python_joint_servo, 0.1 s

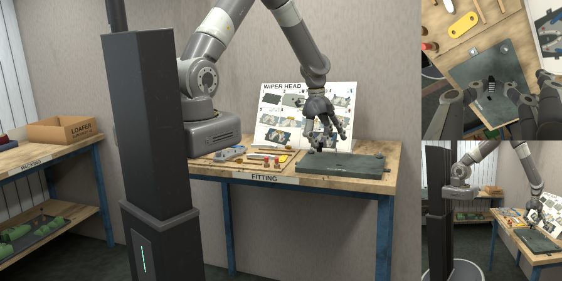R joints -4 39 -7 108 0 34 -11, 596 -21 91, 6 -1 -100, 99 -11 6, 8, tips 0 -17 175, 30 99 175, 0 14 177, -30 99 175. Torso joints 852. Base. Camera -561 -864 523, 59 76 -27, 77 -63 -9
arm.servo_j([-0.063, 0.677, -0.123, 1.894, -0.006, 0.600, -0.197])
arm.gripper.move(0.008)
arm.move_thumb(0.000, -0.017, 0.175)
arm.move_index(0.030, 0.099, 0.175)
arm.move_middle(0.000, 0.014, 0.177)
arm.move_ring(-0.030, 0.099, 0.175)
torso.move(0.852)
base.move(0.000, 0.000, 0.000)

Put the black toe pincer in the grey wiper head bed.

arm.servo_j([0.104, 0.674, -0.026, 1.893, -0.084, 0.600, -0.501])
arm.gripper.move(0.000)
arm.move_thumb(0.000, -0.004, 0.170)
arm.move_middle(0.000, -0.006, 0.169)
